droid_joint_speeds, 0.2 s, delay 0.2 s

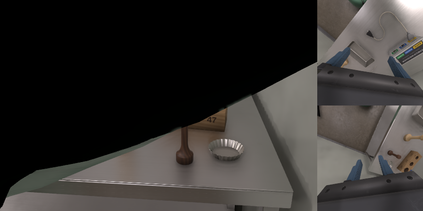R joints 93 46 -83 89 -76 94 -140, 847 -244 281, -9 20 -98, -8 97 21, 48. L joints 99 66 -86 130 -79 97 -115, 573 288 281, 0 0 -100, 0 100 0, 110. Torso joints 679. Camera 621 -559 396, 39 84 -38, 90 -44 -4

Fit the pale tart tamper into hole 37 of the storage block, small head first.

[-0.40, -0.08, 0.30, 0.11, 0.74, -0.55, 0.01, 0.57, -0.01, 0.00, -0.01, 0.00, -0.01, -0.01, 0.00, 0.00, 0.008]
